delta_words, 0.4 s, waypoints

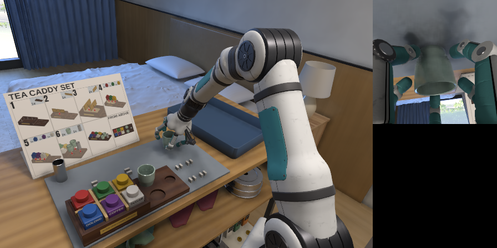R -23 594 883, -34 89 30, -86 -42 27, 75, tips 0 -45 147, 43 -14 147, 27 37 147, -27 37 147, -43 -14 146. Camera 651, 4 51 86, 100 -8 0

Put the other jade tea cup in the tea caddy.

R right 0 close 28t500515500i485504500m491487500r509488500l515505500
